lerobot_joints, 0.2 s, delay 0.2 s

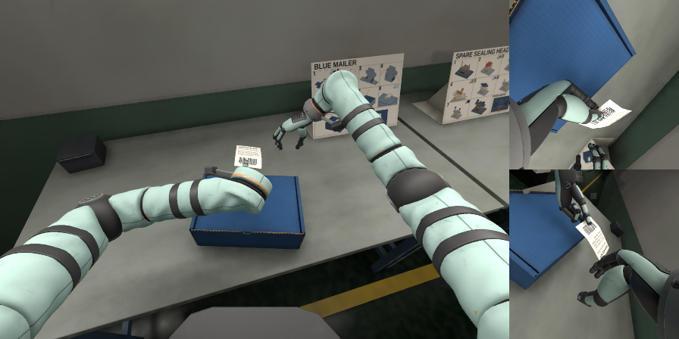R joints 64 25 -24 58 111 -108 -25, 579 -106 1015, 0 0 -100, 4 100 0, 39, tips 13 13 104, 18 65 105, 3 65 105. L joints 57 24 -63 112 53 -121 -59, 495 23 1020, 100 -1 -9, 9 0 100, 0, tips 12 -36 105, 14 -43 105, 6 -38 53. Torso joints 315. Base. Head 0 45. Camera 105 -1 1442, 66 0 -75, 0 -100 0
{"right_j1.pos": 63.7, "right_j2.pos": 24.9, "right_j3.pos": -23.7, "right_j4.pos": 57.6, "right_j5.pos": 111.1, "right_j6.pos": -107.9, "right_j7.pos": -25.1, "right_grip.pos": 49, "right_thumb_x.pos": 12.7, "right_thumb_y.pos": 13.4, "right_thumb_z.pos": 104.3, "right_index_x.pos": 17.9, "right_index_y.pos": 64.9, "right_index_z.pos": 105.1, "right_middle_x.pos": 3.2, "right_middle_y.pos": 65.4, "right_middle_z.pos": 105.1, "left_j1.pos": 56.9, "left_j2.pos": 24.3, "left_j3.pos": -62.8, "left_j4.pos": 112.5, "left_j5.pos": 53.2, "left_j6.pos": -120.7, "left_j7.pos": -59.4, "left_grip.pos": 0, "left_thumb_x.pos": 12.3, "left_thumb_y.pos": -36.0, "left_thumb_z.pos": 104.7, "left_index_x.pos": 14.0, "left_index_y.pos": -43.1, "left_index_z.pos": 105.4, "left_middle_x.pos": 5.5, "left_middle_y.pos": -37.5, "left_middle_z.pos": 53.2, "t1.pos": 314.6, "forward.pos": 0.0, "left.pos": 0.0, "turn_left.pos": 0.0, "pan.pos": 0.0, "tilt.pos": 45.0}

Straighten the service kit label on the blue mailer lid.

{"right_j1.pos": 63.7, "right_j2.pos": 24.9, "right_j3.pos": -23.7, "right_j4.pos": 57.6, "right_j5.pos": 111.1, "right_j6.pos": -107.9, "right_j7.pos": -25.1, "right_grip.pos": 49, "right_thumb_x.pos": 12.7, "right_thumb_y.pos": 13.1, "right_thumb_z.pos": 104.3, "right_index_x.pos": 17.9, "right_index_y.pos": 64.9, "right_index_z.pos": 105.0, "right_middle_x.pos": 3.3, "right_middle_y.pos": 65.5, "right_middle_z.pos": 105.0, "left_j1.pos": 58.0, "left_j2.pos": 21.5, "left_j3.pos": -63.5, "left_j4.pos": 110.5, "left_j5.pos": 53.0, "left_j6.pos": -120.8, "left_j7.pos": -59.4, "left_grip.pos": 0, "left_thumb_x.pos": 14.6, "left_thumb_y.pos": -53.3, "left_thumb_z.pos": 97.7, "left_index_x.pos": 17.0, "left_index_y.pos": -25.3, "left_index_z.pos": 97.6, "left_middle_x.pos": 5.6, "left_middle_y.pos": -37.5, "left_middle_z.pos": 53.1, "t1.pos": 314.6, "forward.pos": 0.0, "left.pos": 0.0, "turn_left.pos": 0.0, "pan.pos": 0.0, "tilt.pos": 45.0}
